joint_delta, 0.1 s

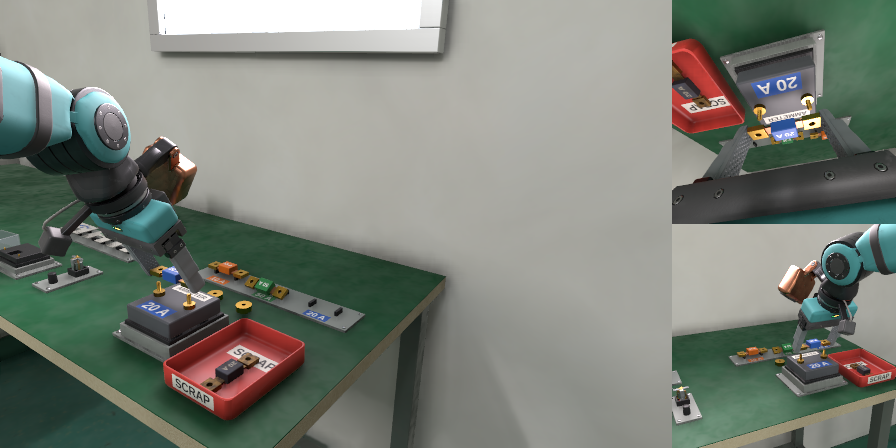R joints -1 -8 118 -12 45 24, 651 -26 97, 44 -14 -89, 29 96 -1, 83. Camera 163 -385 359, 92 24 -31, 27 -96 4

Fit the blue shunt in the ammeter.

R496498502501502502490
